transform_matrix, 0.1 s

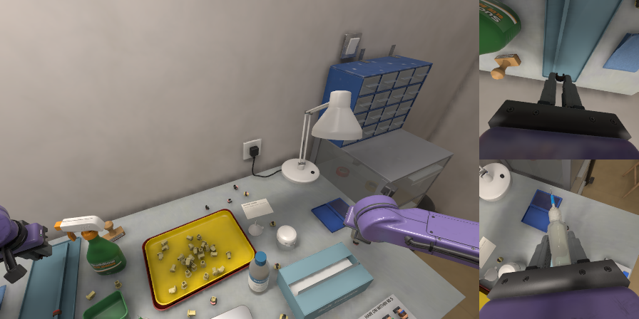R 499 -367 147, 49 -35 -80, -57 -82 0, 34. L 503 497 110, 31 13 -94, -39 92 0, 17. Base. Camera 137 -6 669, 80 -6 -60, -7 -100 0
right matrix: 0.655 -0.573 0.493 0.499 -0.457 -0.819 -0.347 -0.367 0.602 0.002 -0.798 0.147; gripper: 0.034
left matrix: -0.868 -0.387 0.311 0.503 -0.365 0.922 0.131 0.497 -0.337 0.000 -0.941 0.110; gripper: 0.017
base: 0.000 0.000 0.000

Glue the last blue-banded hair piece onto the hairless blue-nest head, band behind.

right matrix: 0.654 -0.573 0.493 0.499 -0.457 -0.819 -0.346 -0.367 0.602 0.001 -0.798 0.147; gripper: 0.033
left matrix: -0.856 -0.435 0.279 0.509 -0.412 0.900 0.140 0.490 -0.312 0.005 -0.950 0.187; gripper: 0.013
